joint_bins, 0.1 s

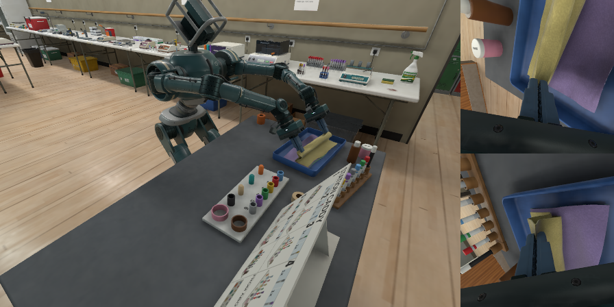R joints 98 -4 -118 61 -110 53 -11, 653 44 804, 64 2 -77, -77 0 -64, 2. L joints 82 49 -90 84 57 -53 -43, 656 294 806, 65 1 -76, -76 0 -65, 2. Torso joints 256. Base. Camera 995 -794 1333, -56 62 -55, 74 67 1

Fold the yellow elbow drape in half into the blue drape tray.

128 129 127 133 125 128 133 6 126 130 128 133 125 128 131 10 128 128 128 128
